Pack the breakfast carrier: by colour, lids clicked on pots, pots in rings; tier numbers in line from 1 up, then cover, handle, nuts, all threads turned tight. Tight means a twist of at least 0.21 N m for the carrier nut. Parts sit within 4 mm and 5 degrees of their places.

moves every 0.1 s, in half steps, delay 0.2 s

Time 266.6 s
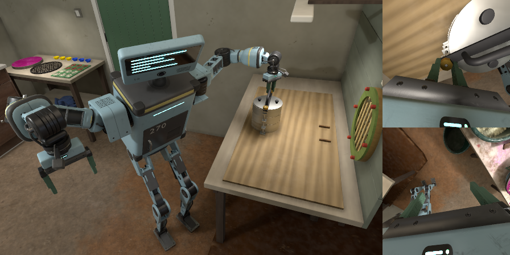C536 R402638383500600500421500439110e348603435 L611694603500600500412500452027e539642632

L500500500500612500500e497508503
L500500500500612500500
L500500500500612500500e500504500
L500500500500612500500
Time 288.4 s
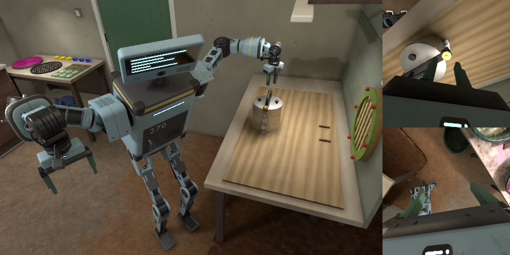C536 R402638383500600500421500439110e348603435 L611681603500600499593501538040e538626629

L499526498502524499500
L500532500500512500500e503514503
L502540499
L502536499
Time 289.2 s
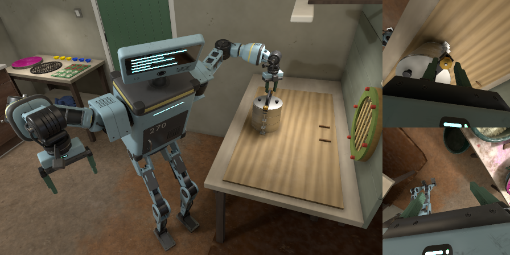C536 R402638383500600500421500439110e348603435 L611694603500600500599500517030e539629630

hold
L500500500500500500492
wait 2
L500500500500544500500
L500500500500586500500
L502502499500604500490e499518504
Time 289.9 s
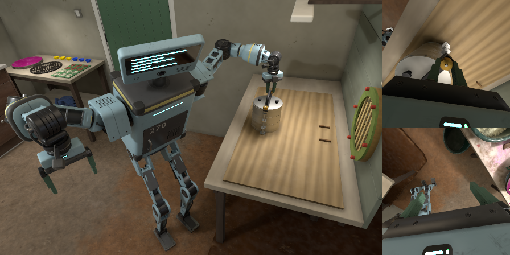C536 R402638383500600500421500439110e348603435 L611694603500600500599500514028e539629630

L502502499500606500490
L502502499500606500490
L502500499500598500490
L502500499500562500490
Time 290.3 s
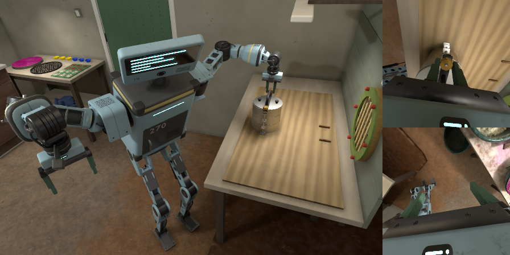C536 R402639383500600500421500439110e348603435 L611694603500600500581500442028e539632630

L500500500500524500490
L499500498500506500500
hold
hold
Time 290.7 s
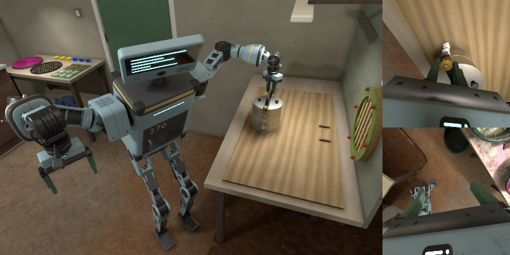C536 R402638383500600500421500439110e348603435 L611694603500600500555500416029e539632630

hold
L499500498500502500511
hold
L500500500500500500500
hold
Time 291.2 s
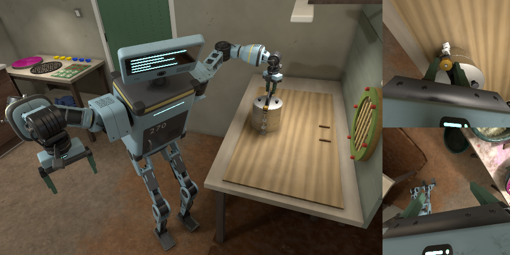C536 R402638383500600500421500439110e348603435 L611694603500600500554500416040e539632630

L501496502
L501486502e499506502
L498468501
L496448499
L482438494500500500520
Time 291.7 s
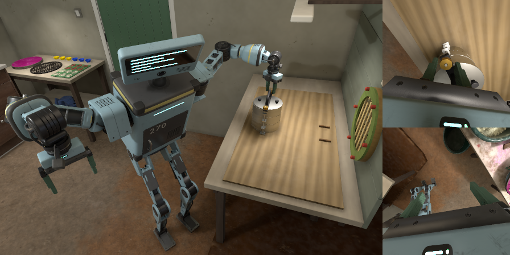C536 R402638383500600500421500439110e348603435 L611692603500600500554500416040e538633631

L462442487
L442454482
L424468477e447488520
L419476474e445494520
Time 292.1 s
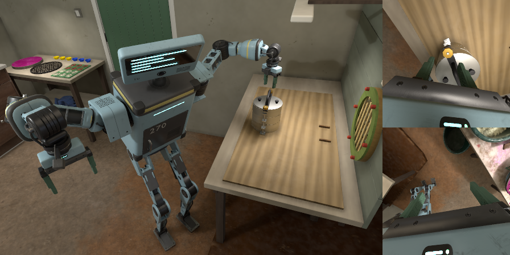C536 R402639383500600500421500439110e348603435 L605680601500600500554500416060e532629633

L426482476
L441488480
L462492487
L481496492
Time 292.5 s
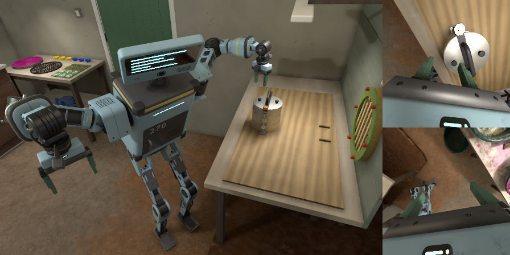C536 R402638383500600500421500439110e348603435 L589675596501600500554500416060e522627636

L493500498
hold
hold
hold
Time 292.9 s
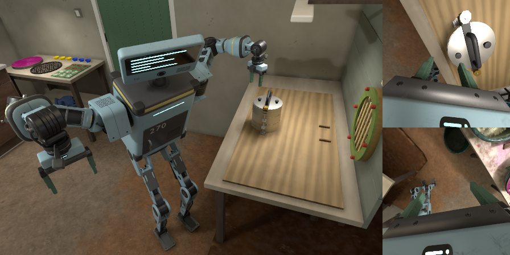C536 R402638383500600500421500439110e348603435 L585674595500600500554499416060e520627637

hold
hold
hold
hold
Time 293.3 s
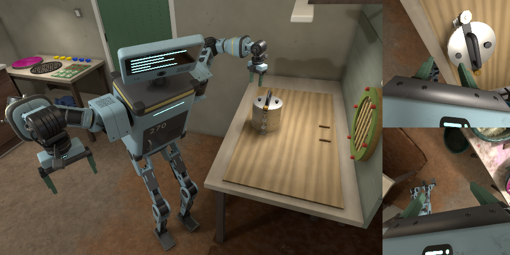C536 R402638383500600500421500439110e348603435 L585674595500600499554499416060e520627637

hold
hold
hold
hold
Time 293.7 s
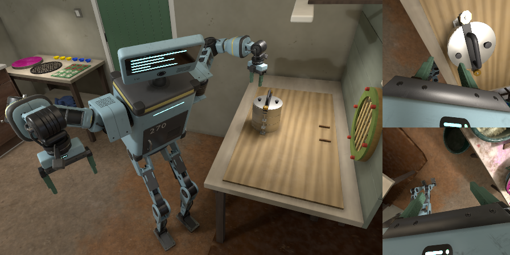C536 R402638383500600500421500439110e348603435 L585674595500600499554499416060e520627637

done
